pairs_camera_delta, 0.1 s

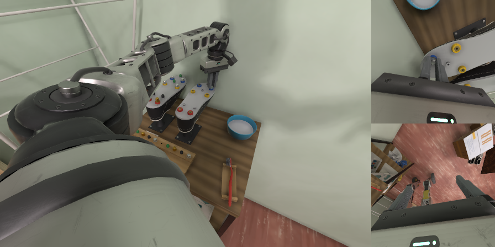R 431 283 92, 0 72 70, 53 59 -61, 110. L 119 -176 689, 0 72 69, -91 29 -30, 12. Base. Head 58 44. Camera 530, 0 -72 -69

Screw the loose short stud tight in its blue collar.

R: position x=+0 y=+0 z=+0 | L: position x=+0 y=-1 z=+1 rotation rx=+0.0 ry=+4.3 rz=+4.2 grip=+15 | base forward=+0 left=+0 turn_left=+0.0
